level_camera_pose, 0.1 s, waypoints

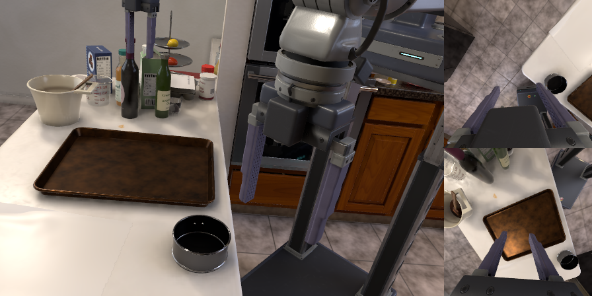R -176 244 930, 0 100 1, 90 0 -43, 48. L 94 244 329, 0 100 0, -73 0 68, 80. Camera 531, 6 47 88, 99 -12 0
R456561483500600501590500457048 L524561332500600500427500568080

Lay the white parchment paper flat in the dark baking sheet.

R459561459500600500599500487048
